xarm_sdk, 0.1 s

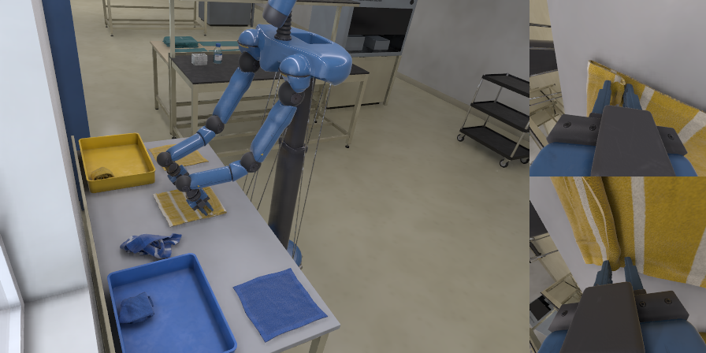R 439 -90 852, -54 -3 -84, 84 5 -54, 26. L 410 139 851, -54 -3 -84, 84 5 -54, 26. Base. Camera 951 1563 2045, -43 -73 -54, -89 44 11
right.set_servo_cartesian([439.4, -90.3, 851.6, -147.1, -0.2, 93.3])
right.set_gripper_position(234)
left.set_servo_cartesian([410.2, 138.7, 851.1, -147.0, 0.0, 93.3])
left.set_gripper_position(235)
base.move(0.0, 0.0, 0.0)

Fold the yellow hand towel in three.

right.set_servo_cartesian([443.6, -90.1, 852.4, -152.6, 0.0, 93.3])
right.set_gripper_position(254)
left.set_servo_cartesian([415.1, 139.1, 851.9, -152.6, 0.1, 93.3])
left.set_gripper_position(255)
base.move(0.0, -0.1, 0.0)
